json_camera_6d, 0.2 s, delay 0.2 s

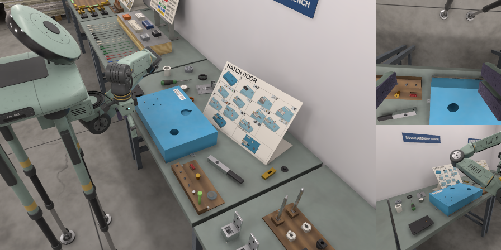R -236 7 1144, 0 75 67, -49 -58 65, 113. Base. Camera 1042, 0 -74 -67
{"arm": {"position": [-0.236, 0.007, 1.144], "rotation": [-0.871, 0.330, -0.365, -0.492, -0.579, 0.650], "gripper": 0.113}, "base": [0.000, 0.000, 0.000]}

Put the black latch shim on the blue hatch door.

{"arm": {"position": [-0.251, -0.031, 1.235], "rotation": [-0.740, 0.449, -0.501, -0.673, -0.497, 0.548], "gripper": 0.112}, "base": [0.000, 0.000, 0.000]}
